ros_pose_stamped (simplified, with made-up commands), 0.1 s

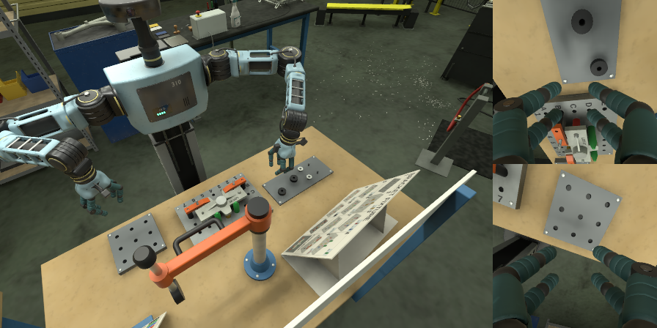R 318 -330 216, 0 0 -100, 38 -93 0, 40, tips 19 -28 131, 19 28 131, -19 28 131, -19 -28 130. L 450 251 127, -6 -21 -98, 99 -15 -2, 30, tips 19 23 131, 19 -23 131, -19 -24 131, -19 23 131. Base. Camera 939 -170 862, -58 33 -74, 54 84 -5
right_pose: {position: {x: 0.3179, y: -0.3300, z: 0.2157}, orientation: {x: -0.981, y: -0.192, z: -0.002, w: 0.001}}
right_gripper: {position: 0.0402}
right_thumb: {thumb_x: 0.0185, thumb_y: -0.0282, thumb_z: 0.1306}
right_index: {index_x: 0.0186, index_y: 0.0282, index_z: 0.1309}
right_middle: {middle_x: -0.0186, middle_y: 0.0281, middle_z: 0.1309}
right_ring: {ring_x: -0.0186, ring_y: -0.0282, ring_z: 0.1305}
left_pose: {position: {x: 0.4503, y: 0.2511, z: 0.1272}, orientation: {x: 0.754, y: 0.648, z: -0.090, w: 0.062}}
left_gripper: {position: 0.0297}
left_thumb: {thumb_x: 0.0187, thumb_y: 0.0228, thumb_z: 0.1307}
left_index: {index_x: 0.0186, index_y: -0.0231, index_z: 0.1310}
left_middle: {middle_x: -0.0186, middle_y: -0.0237, middle_z: 0.1310}
left_ring: {ring_x: -0.0186, ring_y: 0.0231, ring_z: 0.1307}
base: {forward: 0.0000, left: 0.0000, turn_left: 0.000}

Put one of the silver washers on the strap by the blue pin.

right_pose: {position: {x: 0.3179, y: -0.3299, z: 0.2157}, orientation: {x: -0.981, y: -0.192, z: -0.002, w: 0.000}}
right_thumb: {thumb_x: 0.0191, thumb_y: -0.0290, thumb_z: 0.1304}
right_index: {index_x: 0.0186, index_y: 0.0289, index_z: 0.1308}
right_middle: {middle_x: -0.0186, middle_y: 0.0288, middle_z: 0.1309}
right_ring: {ring_x: -0.0186, ring_y: -0.0284, ring_z: 0.1304}
left_pose: {position: {x: 0.4731, y: 0.3136, z: 0.1229}, orientation: {x: 0.775, y: 0.612, z: -0.126, w: 0.098}}
left_gripper: {position: 0.0302}
left_thumb: {thumb_x: 0.0187, thumb_y: 0.0230, thumb_z: 0.1307}
left_index: {index_x: 0.0186, index_y: -0.0233, index_z: 0.1304}
left_middle: {middle_x: -0.0186, middle_y: -0.0238, middle_z: 0.1309}
left_ring: {ring_x: -0.0186, ring_y: 0.0232, ring_z: 0.1307}
base: {forward: -0.0002, left: 0.0001, turn_left: 0.000}
